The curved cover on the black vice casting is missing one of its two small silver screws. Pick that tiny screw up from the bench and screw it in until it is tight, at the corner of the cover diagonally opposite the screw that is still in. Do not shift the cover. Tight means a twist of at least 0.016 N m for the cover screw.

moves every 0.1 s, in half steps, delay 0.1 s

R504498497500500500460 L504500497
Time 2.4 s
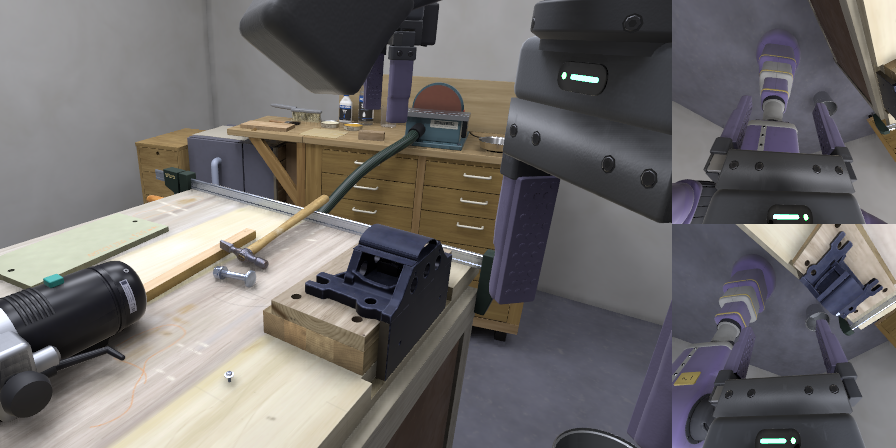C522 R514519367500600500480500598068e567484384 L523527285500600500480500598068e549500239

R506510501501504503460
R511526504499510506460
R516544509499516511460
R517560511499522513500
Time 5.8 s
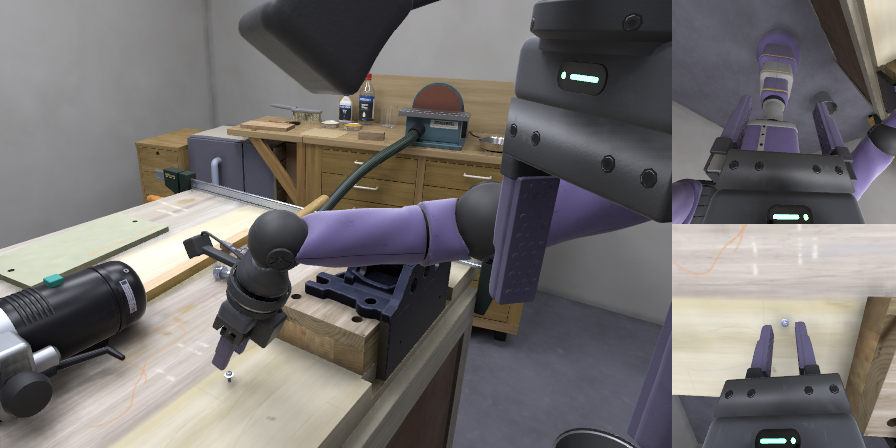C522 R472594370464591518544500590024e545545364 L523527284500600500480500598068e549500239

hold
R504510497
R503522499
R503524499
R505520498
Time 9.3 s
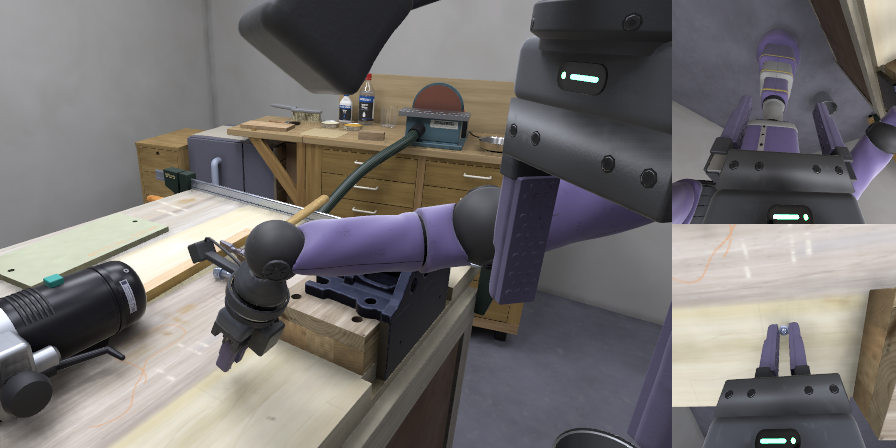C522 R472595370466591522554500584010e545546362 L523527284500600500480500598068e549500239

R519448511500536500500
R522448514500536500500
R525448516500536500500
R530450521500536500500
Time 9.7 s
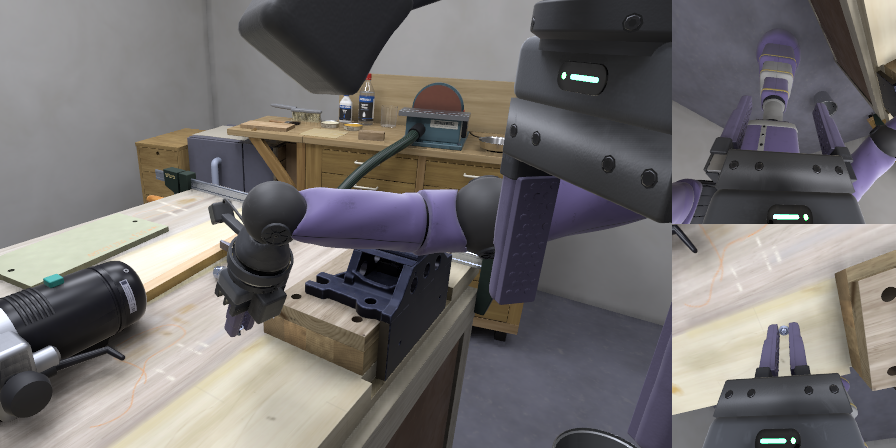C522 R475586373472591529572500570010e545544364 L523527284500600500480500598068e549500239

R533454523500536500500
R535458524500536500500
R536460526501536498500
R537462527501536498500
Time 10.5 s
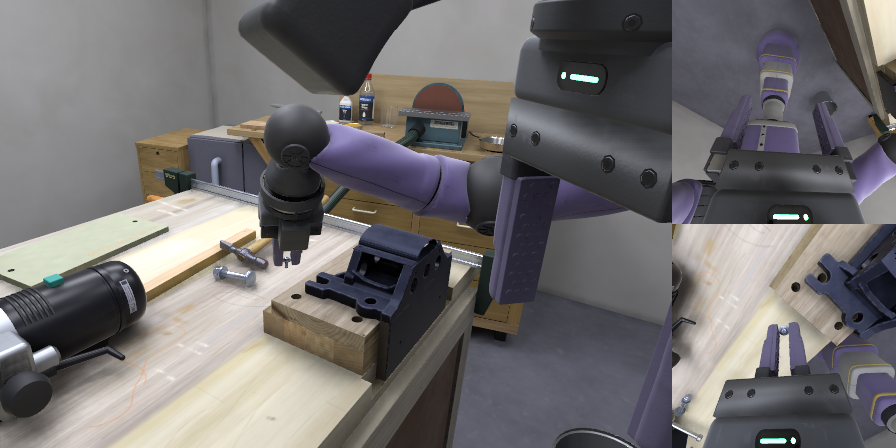C522 R489568385492591540598500519010e547540371 L523527284500600500480500598068e549500239

R544476531500536500500
R545478534500536500500e510480524
R547484535500536500500e514468533
R548486533500536500500e519462536
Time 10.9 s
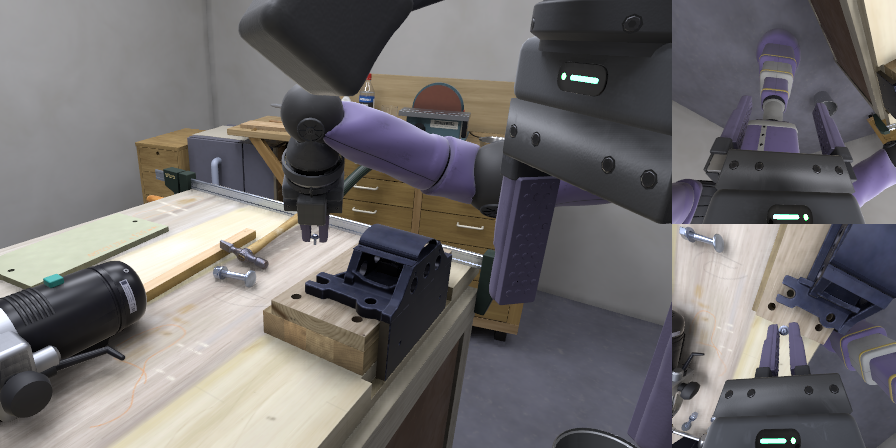C522 R498563393503591541600500492010e551537376 L523527284500600500480500598068e549500239

R550490534500536500500e518468530
R548492533500536500500e517476523
R544498531500534500500e515482518
R538506526498530499500e513484514
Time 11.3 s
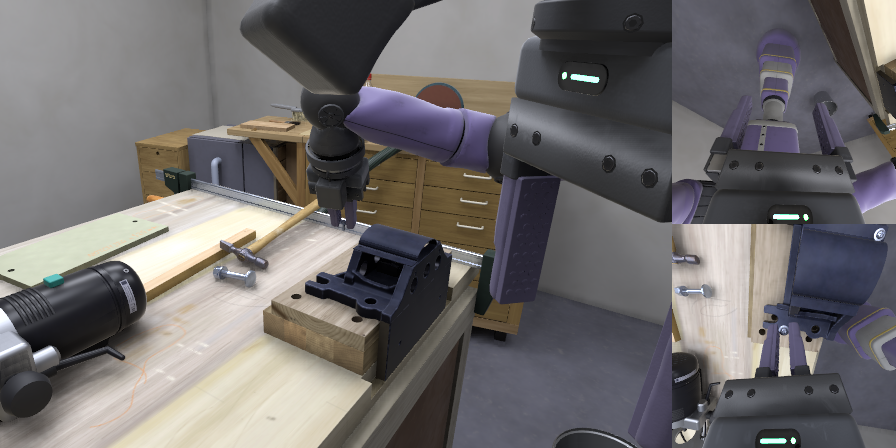C522 R508561401514591538594501465010e556530384 L523527284500600500480500598068e549500239

R532512517498522499500e509490509
R522516510500514500500
R515518506502508501500
R509516500
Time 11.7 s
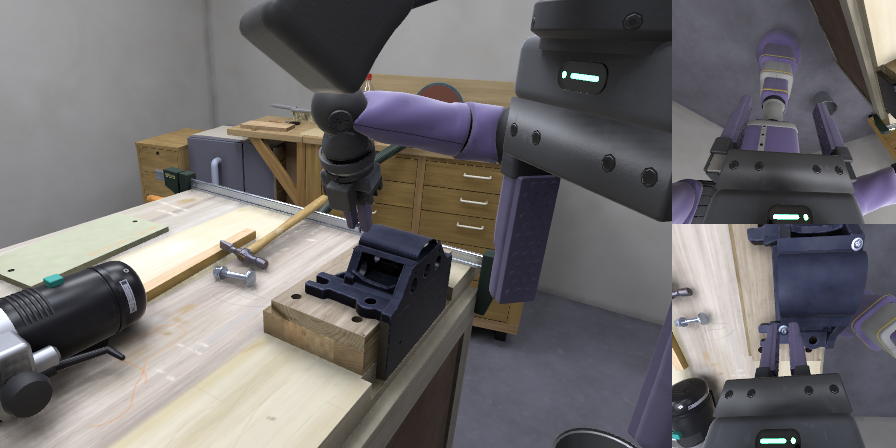C522 R513565405520591535587500451010e560527387 L523527284500600500480500598068e549500239

R505510498
hold
R505498498500500500500
hold
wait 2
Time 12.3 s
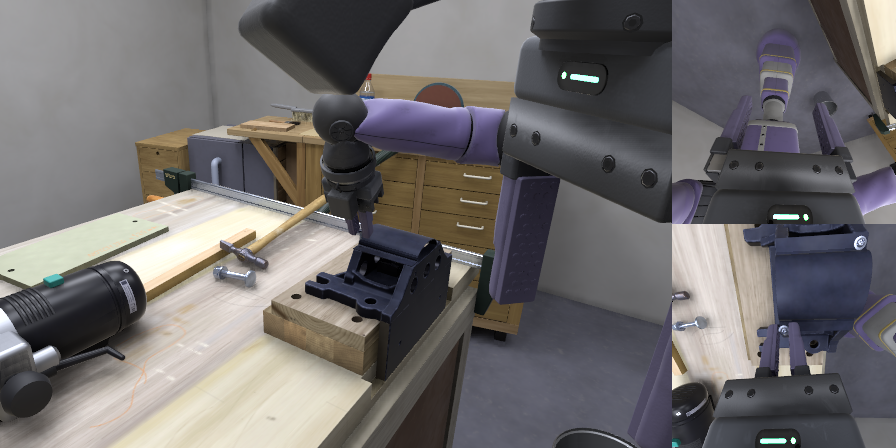C522 R513567405520591536587500451010e561528387 L523527284500600500480500598068e549500239

R504500497
hold
hold
R504498497
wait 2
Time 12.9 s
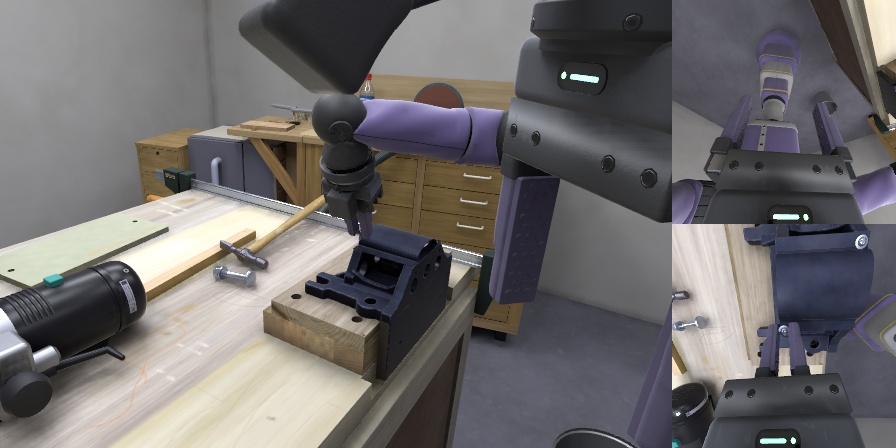C522 R513567405520591536587500451010e560528387 L523527284500600500480500598068e549500239

R507504499
R507508499
R507508499
R506506497
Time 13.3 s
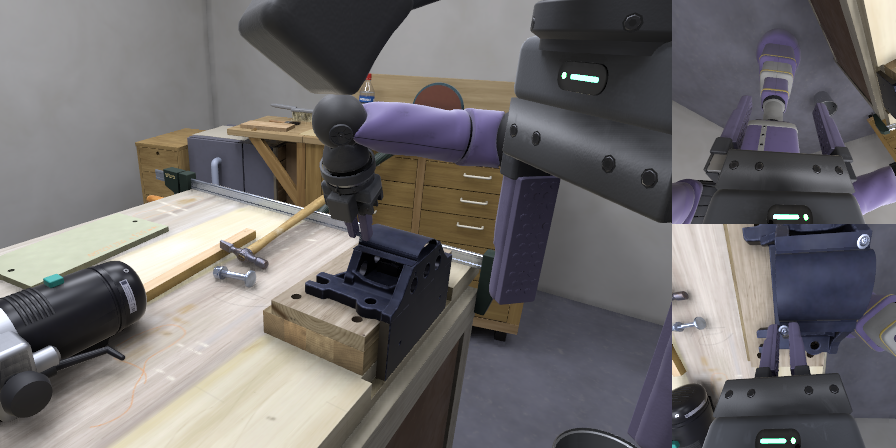C522 R513568405520591536587500451010e561529387 L523527284500600500480500598068e549500239

R506504497
R505502498
R504500497500502500500
hold
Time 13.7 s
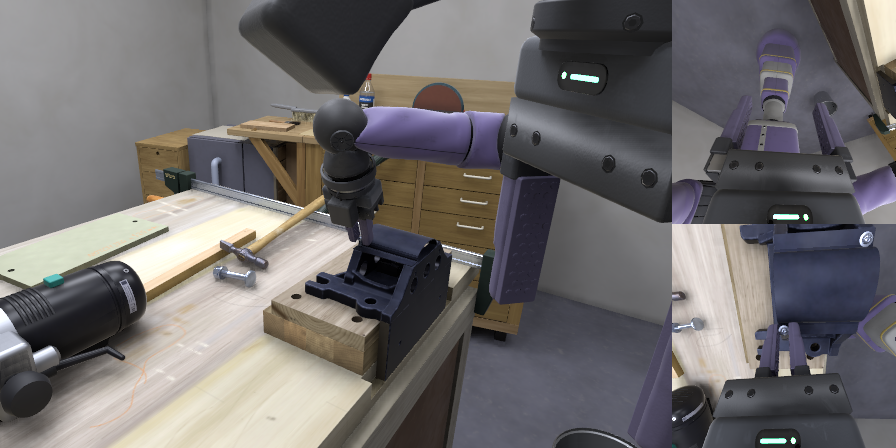C522 R514570405520591536587500451010e561529387 L523527284500600500480500598068e549500239

R505498498500500500500
hold
hold
hold
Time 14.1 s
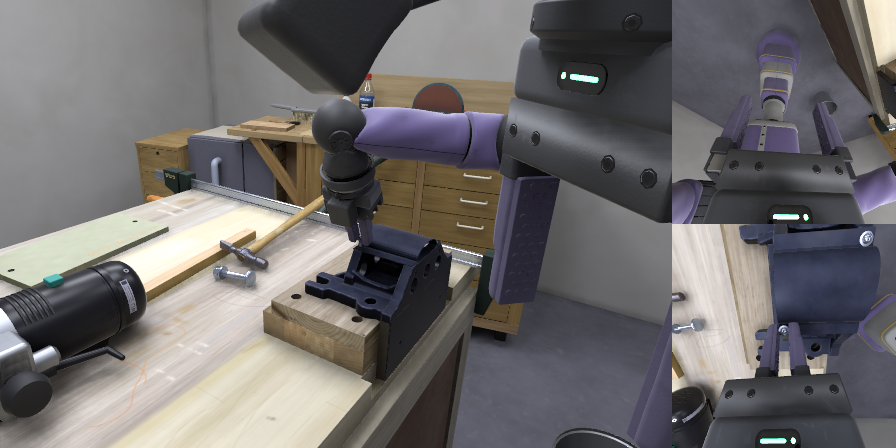C522 R514570405520591535587500450010e561529387 L523527284500600500480500598068e549500239

hold
R504500497
R505502498
R505504498
R505504498
hold
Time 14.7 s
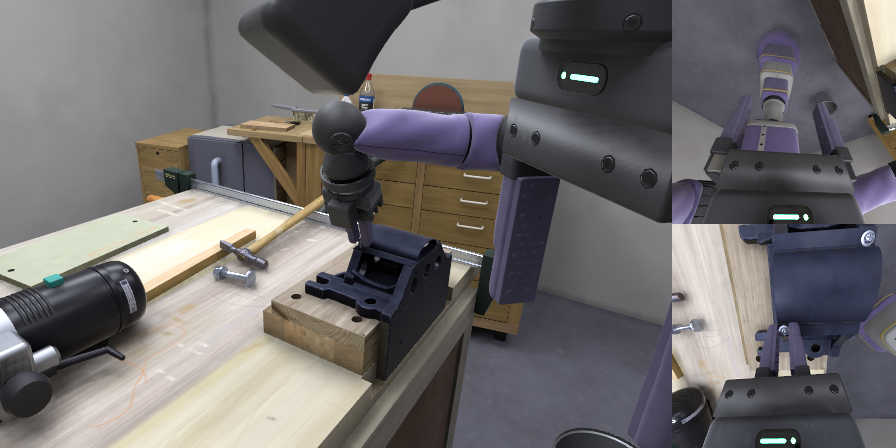C522 R514570406521591535587500450010e561529387 L523527284500600500480500598068e549500239

hold
hold
R505498496
hold
hold
R504500497
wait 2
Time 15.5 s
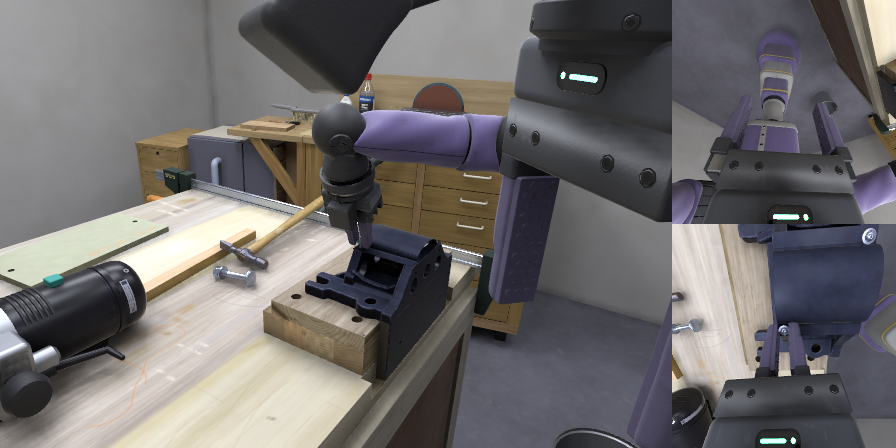C522 R513571405520591535587500450010e561530387 L523527284500600500480500598068e549500239

hold
R505500498500502500500
R505500498500506500500
R505500498500510500500
R505500498500512500507
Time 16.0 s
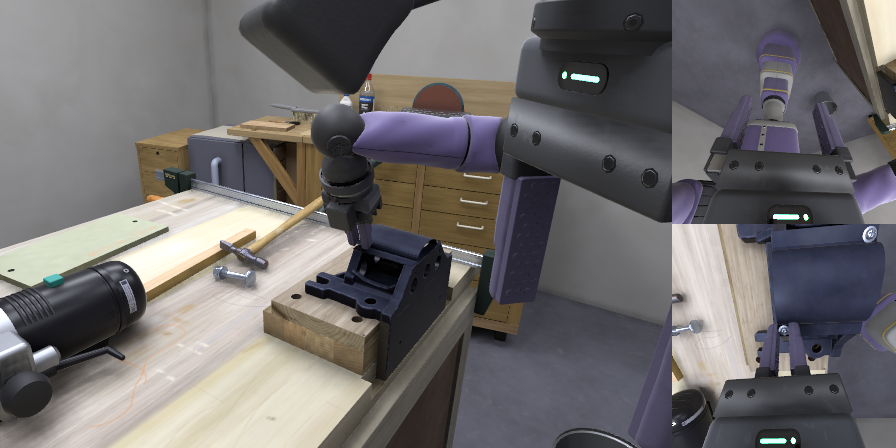C522 R513571405521591535586500448010e560530386 L523527284500600500480500598068e549500239

R505498498500510500500
hold
R506498497
hold
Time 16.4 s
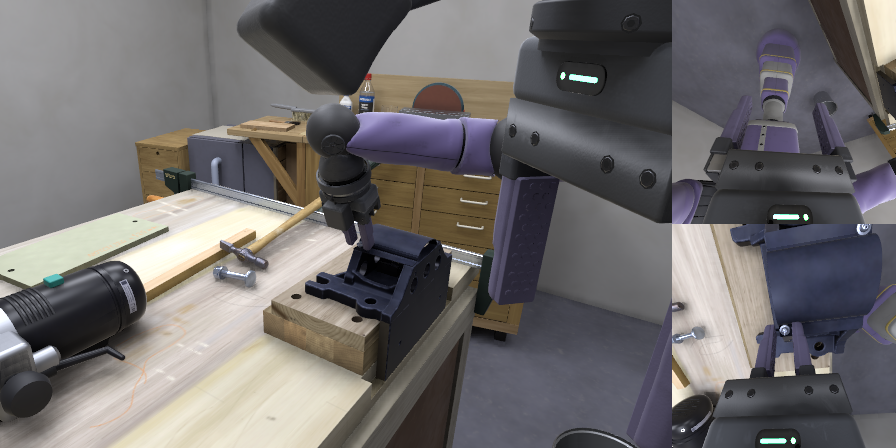C522 R513571405524591533582499443017e559531386 L523527284500600500480500598068e549500239

R505496496495500504500
R503496495488500509500
R503494495482500513500
R503494495478500515500
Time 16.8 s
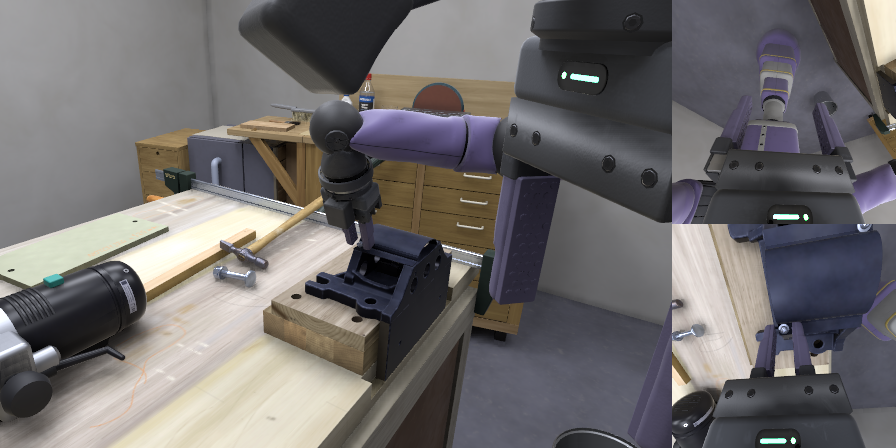C522 R513571405522593531582500443017e560530386 L523527284500600500480500598068e549500239

R503494495474500518500
R503496495473500520496
R504498493477500517500
R504498493481500514496
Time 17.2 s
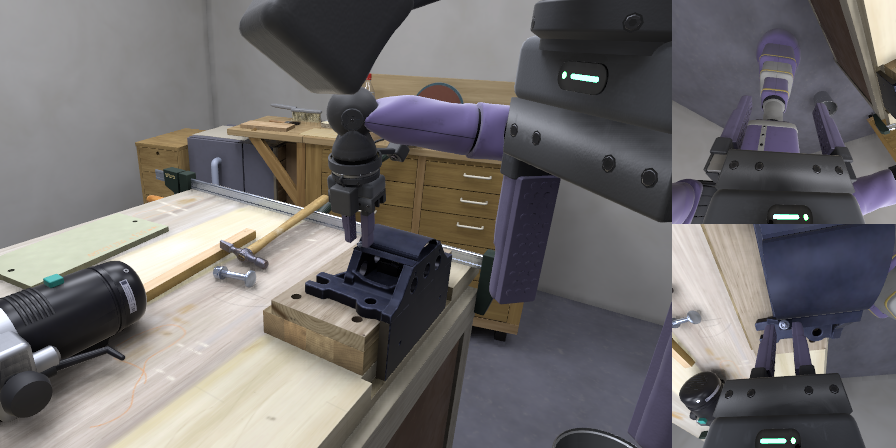C522 R513570404508599511582500443017e565527390 L523527284500600500480500598068e549500239

R505498496486500508500
R506500497493500505500
R506500497
R506498497499500502500
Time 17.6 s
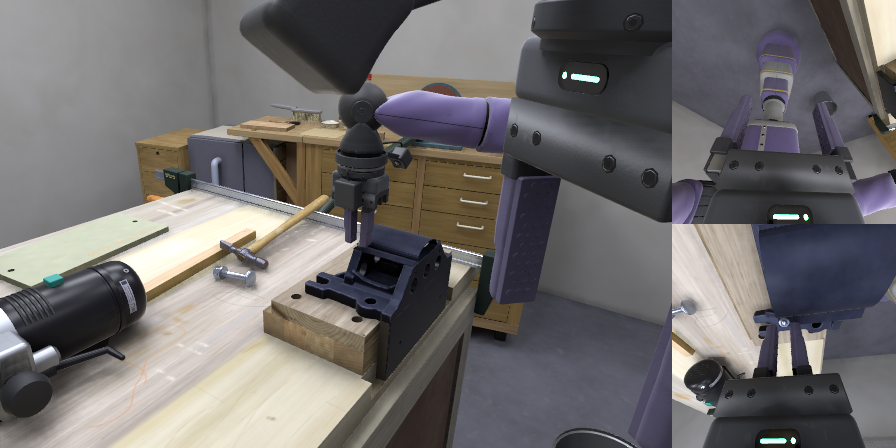C522 R512571404501600501582500443013e567526391 L523527284500600500480500598068e549500239

R506498497500500500503
R508498498
hold
R508498498499500502497
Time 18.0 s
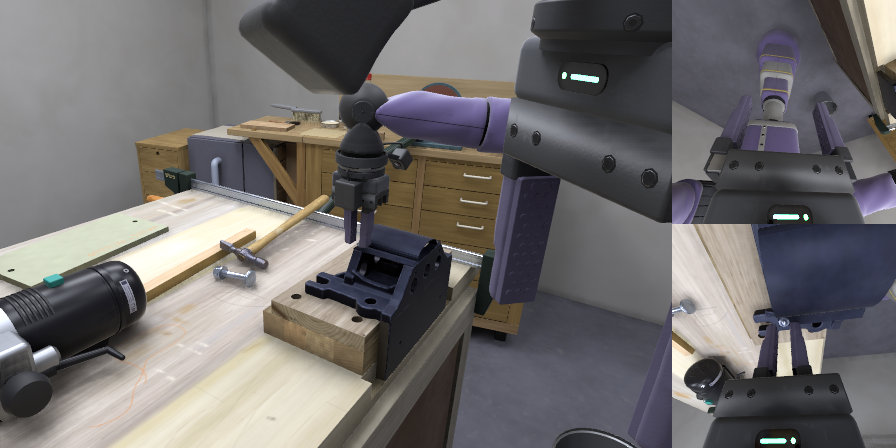C522 R512571404501600500583500443014e567526391 L523527284500600500480500598068e549500239

hold
R506498497
hold
hold
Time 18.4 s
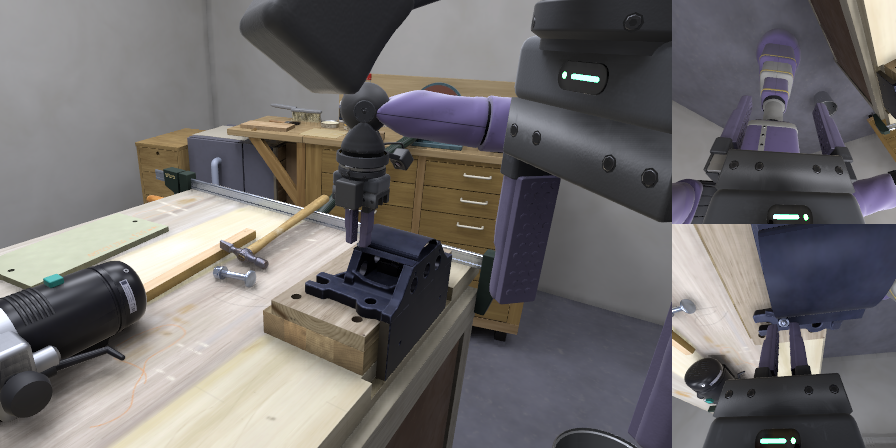C522 R512571404500600500583500444011e568525391 L523527284500600500480500598068e549500239

hold
hold
R508498498
R511498497
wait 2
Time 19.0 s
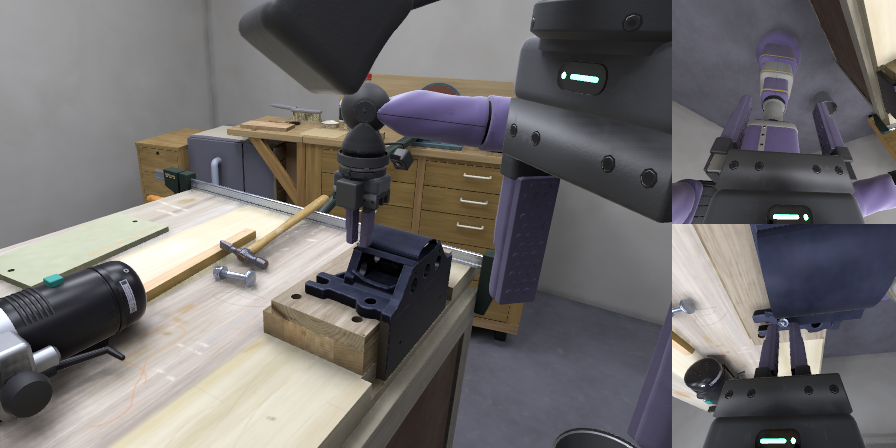C522 R513571404500600500582500443011e568525391 L523527284500600500480500598068e549500239

hold
R506500497500484500500
R507502495500466500500
R507500495500458500500e496494500
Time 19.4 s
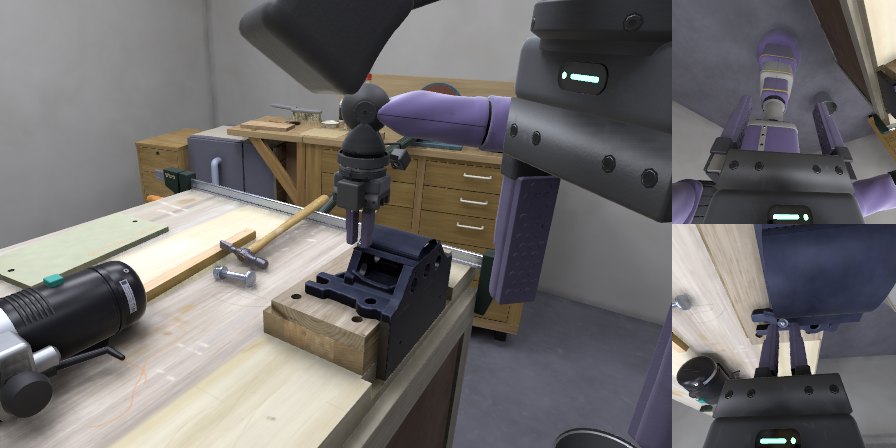C522 R512571404500600500587500451011e568525391 L523527284500600500480500598068e549500239

R509498496502456501500e499492502
R511496497502460501500e502498501
R511498497500466500497
R508498498500478500500
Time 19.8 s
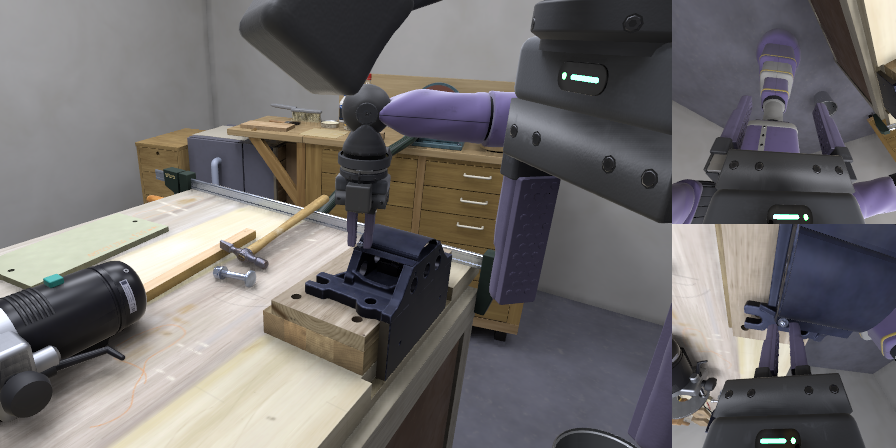C522 R513571403500600500597500477011e569523392 L523527284500600500480500598068e549500239

R508498498500498500500
R505498498500540500497
R503498499500580500500
R502498501500600500500
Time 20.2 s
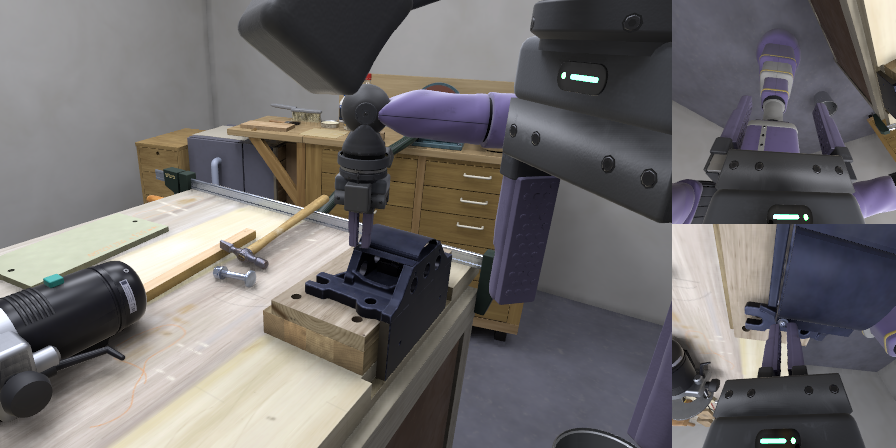C522 R513571403501600500597499474006e568524392 L523527284500600500480500598068e549500239

R502498501502604501500
R504498502502596501500
R504498502499582502505
R504498500500552500500
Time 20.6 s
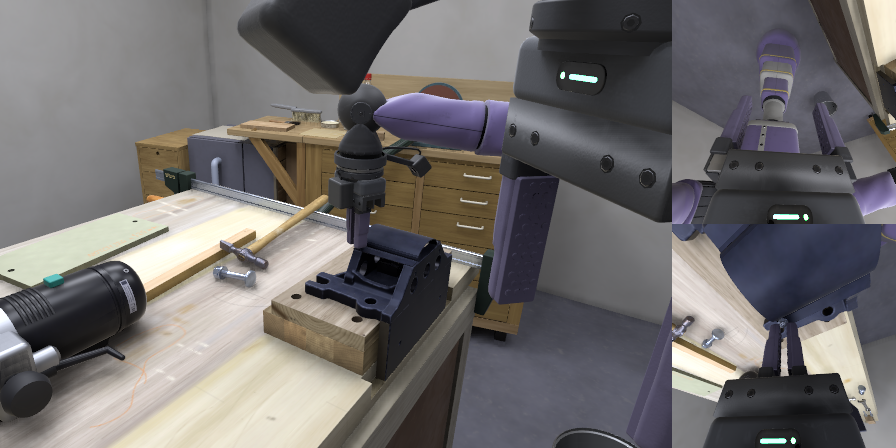C522 R512571404501600500553500415006e567527391 L523527284500600500480500598068e549500239

R505498498502514501500
R507498495502462501500
R509498491500420500500
R511498492500402500500
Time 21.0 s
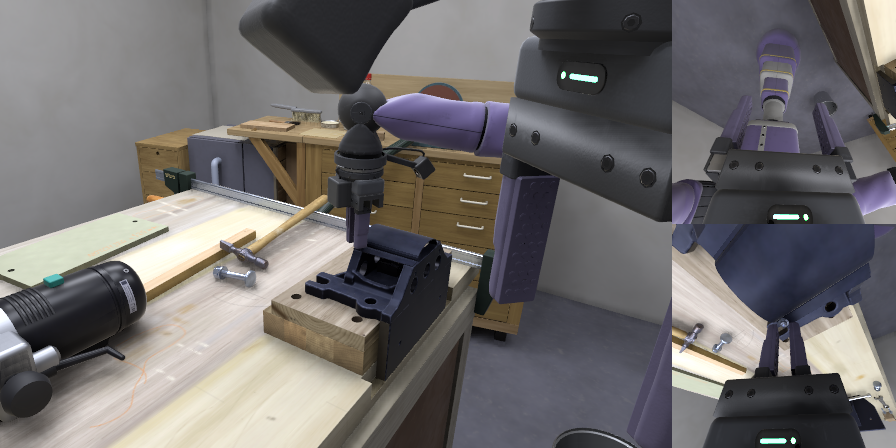C522 R512571404500600500544500410011e567527390 L523527285500600500480500598068e549500239

R513498493499398502500
R512498495499404502500e504488505
R512498495500418500497e503486504
R511498497500450500500
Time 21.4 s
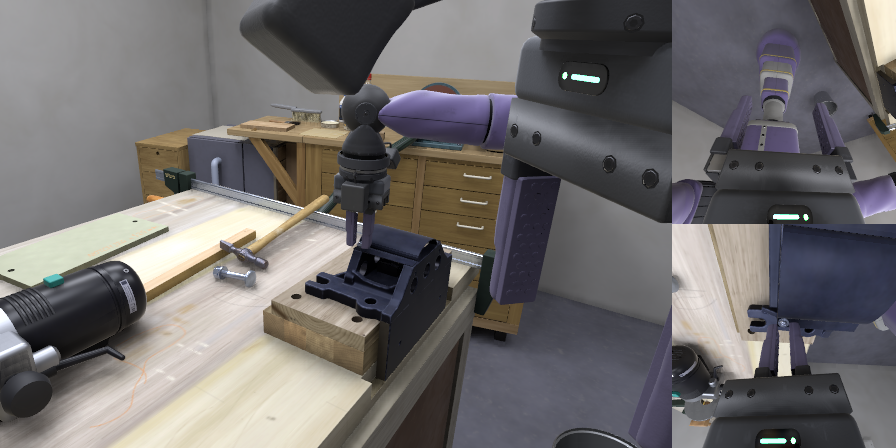C522 R513571403500600500596500471011e568524392 L523527284500600500480500598068e549500239

R508498498500486500500
R505498498500536500497
R503498499500580500500
R502498501500600500500
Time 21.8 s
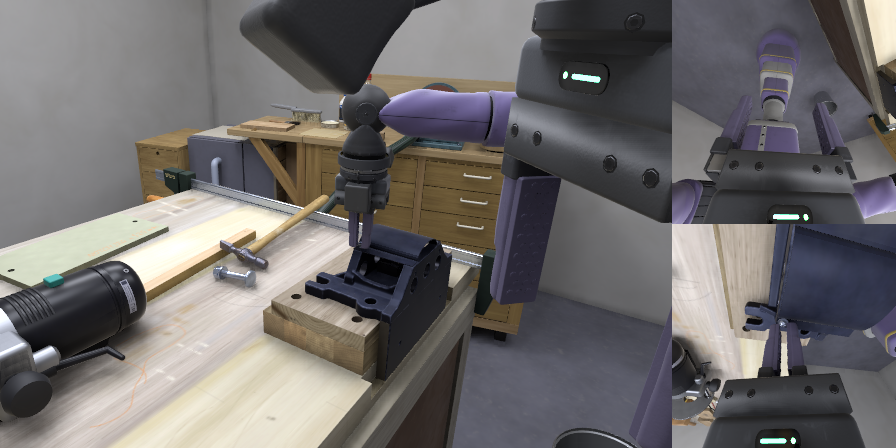C522 R513571403500600500594500465006e568523392 L523527284500600500480500598068e549500239

R502498501502602501500
R504498502502596501500
R504498502500582500505
R506498501500550500500
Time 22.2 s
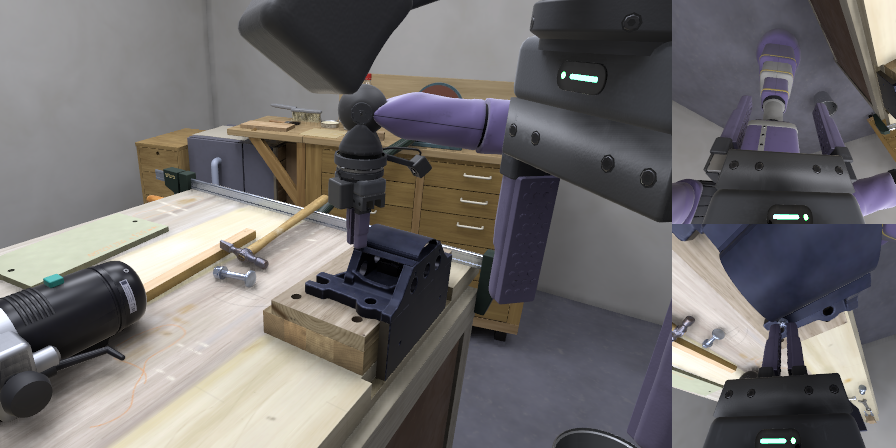C522 R512571404501600500546500411006e567526391 L523527284500600500480500598068e549500239

R507498499502512501500
R507498495502462501500
R508498493499422502500
R511498492499402502500
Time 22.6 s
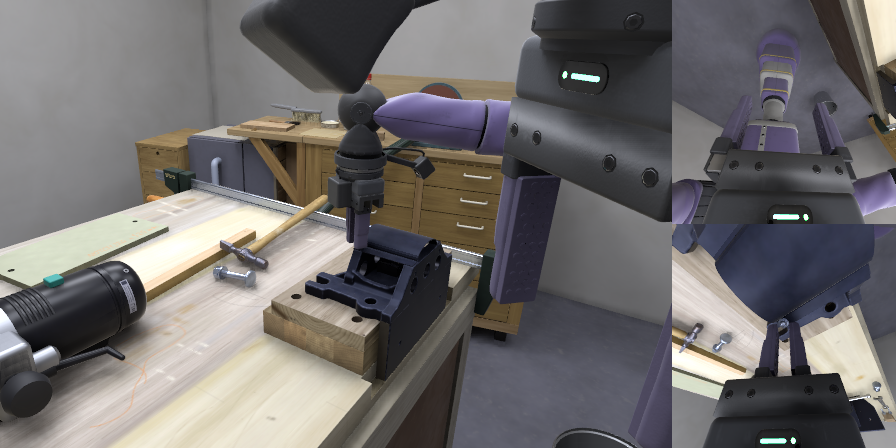C522 R512571404500600500551500414011e567526391 L523527284500600500480500598068e549500239

R511498492500398500500
R513498493500406500500
R512498495500418500497
R511498497500450500500
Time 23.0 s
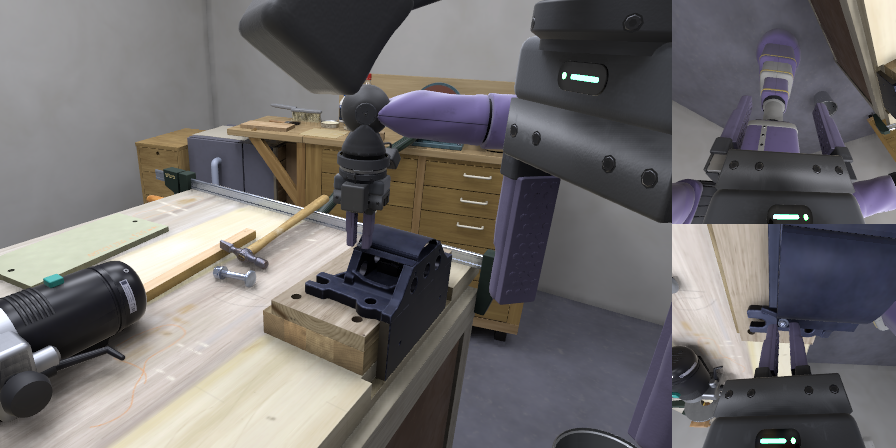C522 R513571403500600500595500470011e568524392 L523527284500600500480500598068e549500239

R508498498500488500500
R505498498500538500497
R503498499500578500500
R502496501500598500500
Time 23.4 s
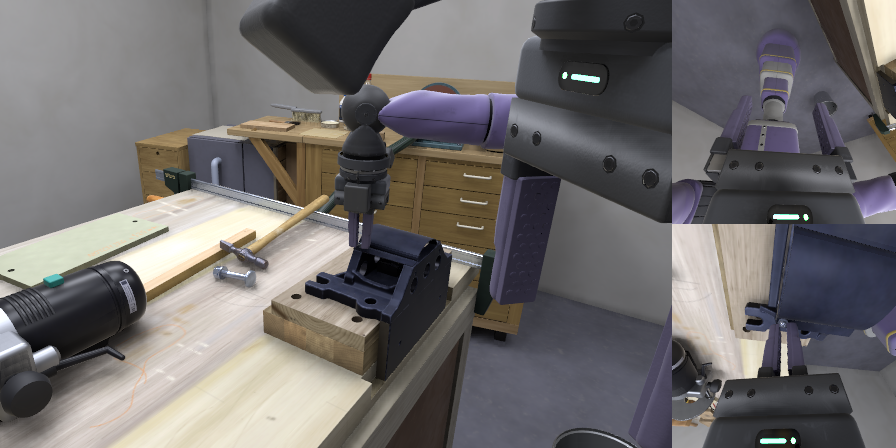C522 R513571403501600500594500465007e568524392 L523527284500600500480500598068e549500239

R502496501502602501500
R504496502502594501500
R504496502502582501504
R504496500502550501500
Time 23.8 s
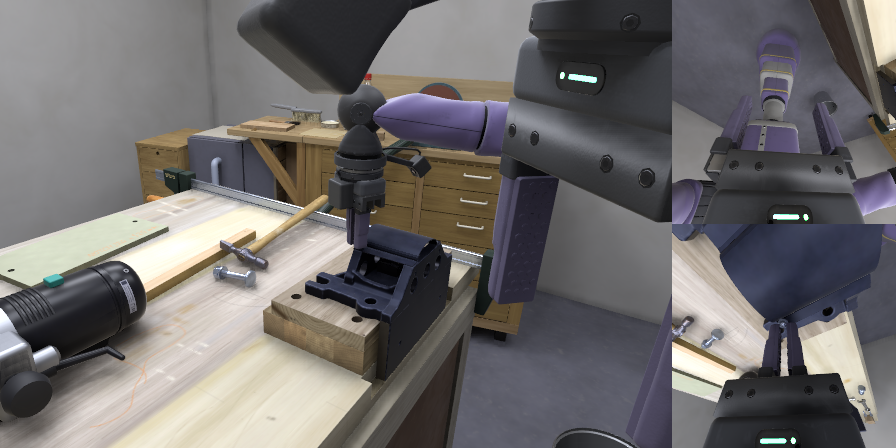C522 R512571404501600500547500411007e567527391 L523527284500600500480500598068e549500239

R505496498499518502500
R506498497499504502500
hold
hold
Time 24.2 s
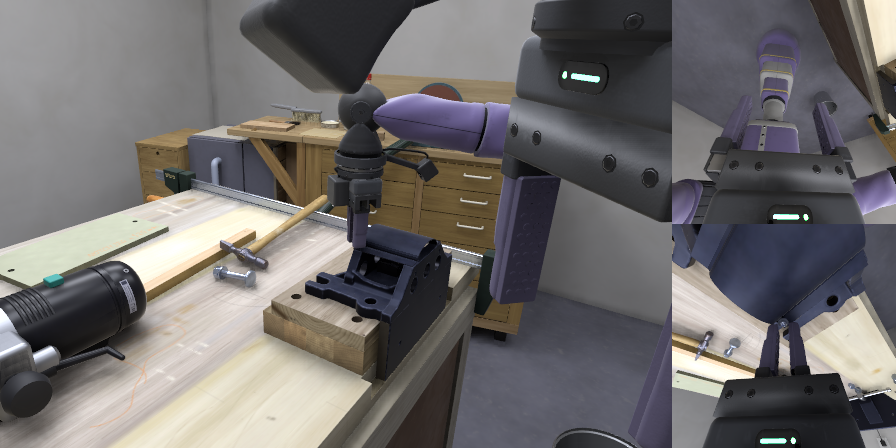C522 R512571404500600500532500405011e567527390 L523527284500600500480500598068e549500239

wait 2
R509498496500460500500
R510498494500418500500e501490503
R511498492500400500500
R511498492500398500500
